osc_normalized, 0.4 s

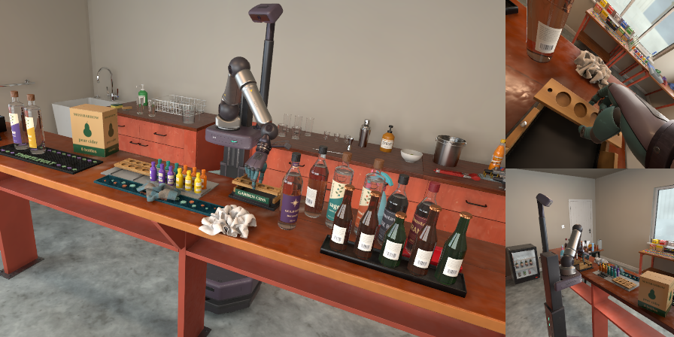R 517 366 78, 0 0 -100, 100 -8 0, 28, tips 15 17 124, 15 76 125, 6 45 63, -10 43 56, -22 42 50. Base. Camera 1826 819 674, -88 -32 -35, -37 92 9

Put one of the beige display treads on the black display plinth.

[-0.004, -0.011, -0.004, 0.000, 0.000, 0.000, 0.73, 0.000, 0.000, 0.000, 0.000, 0.000, 0.000, 0.000, 0.000, 0.000, 0.000, 0.000, 0.000, 0.000, 0.000, 0.000, 0.000, 0.000, 0.000]
